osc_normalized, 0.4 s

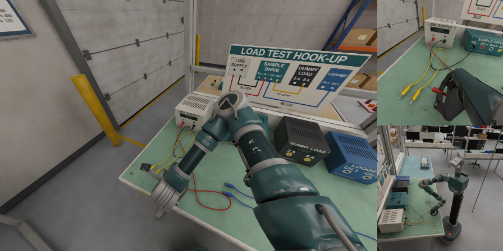R 435 -9 41, 36 31 -88, 64 -77 -1, 0, tips 18 36 106, 19 57 107, 7 45 63, -10 42 56, -22 42 51. Base. Head -16 42. Camera 134 -25 607, 71 -20 -67, -27 -96 0

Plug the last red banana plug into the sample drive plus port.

[0.178, -0.328, 0.086, 0.177, 0.134, -0.362, 1.00, 0.000, 0.000, 0.000, 0.000, 0.000, 0.000, 0.000, 0.000, 0.000, -0.002, 0.008, -0.005, 0.000, 0.000, 0.000, 0.000, 0.000, 0.000, 0.000, 0.000]
